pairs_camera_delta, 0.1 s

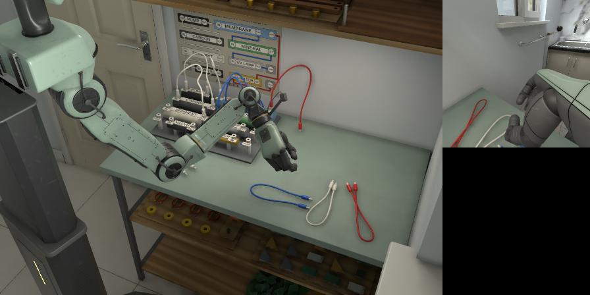R 240 53 1561, 65 64 41, -11 61 -78, 13, tips 22 33 129, 23 79 131, 8 52 89, -13 48 79. Base. Camera 1249, -4 -76 -65

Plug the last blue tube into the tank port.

position x=+1 y=+30 z=+26 rotation rx=+2.9 ry=+0.9 rz=+4.2 grip=+1 thumb thumb_x=+0 thumb_y=+0 thumb_z=+0 index index_x=-1 index_y=+0 index_z=+0 middle middle_x=+0 middle_y=+0 middle_z=+0 ring ring_x=+0 ring_y=+0 ring_z=+0 | base forward=+0 left=+0 turn_left=+0.0
